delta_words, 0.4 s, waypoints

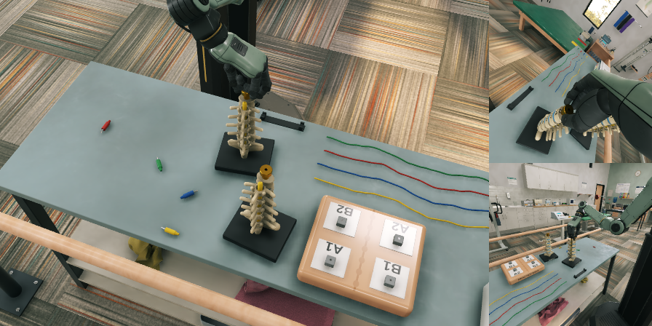R 10 833 836, 0 100 0, 96 0 -27, 21, tips 19 35 149, 31 75 150, 8 76 150, -13 49 79. Base. Camera 1097, 0 81 59, 100 -1 0

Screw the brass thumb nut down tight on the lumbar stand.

R left 1 down 1 cw 11 close 17t501509498i499495499m500497499r500500494 B500500500
